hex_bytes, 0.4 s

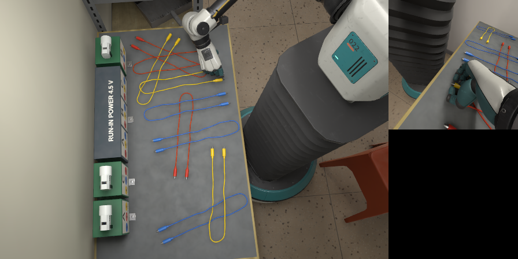R 106 1092 579, 36 93 9, 23 0 -97, 9, tips 17 30 107, 18 63 108, 6 44 74, -10 40 66, -22 39 60. Base. Camera 1094, 0 96 29, 100 0 0

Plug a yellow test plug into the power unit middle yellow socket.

7658067CF808878804EA58008147FF800800800800800800800800800800800800800800800
